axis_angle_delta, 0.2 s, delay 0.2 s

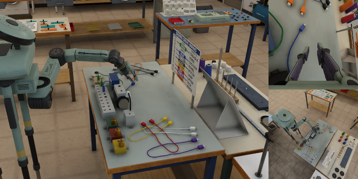R 802 321 102, 55 26 -79, 84 -16 53, 26. Base. Camera 480 -1532 1060, 15 86 -49, 99 -17 1

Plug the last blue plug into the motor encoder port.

position: -0.1 4.5 -1.8; rotation: -0.39 0.41 0.82 16.8
base: 0.0 0.0 0.0
